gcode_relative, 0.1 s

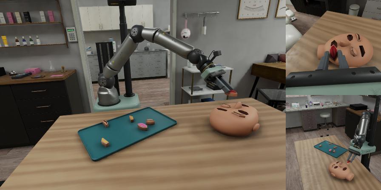R 499 585 132, 70 39 -60, 49 -87 0, 23. Camera 1112 142 363, -94 9 -34, 12 99 -5

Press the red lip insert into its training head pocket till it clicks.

G91 G1 X10.6 Y4.9 Z-0.4 A0.0 B0.0 C0.0 S0.0
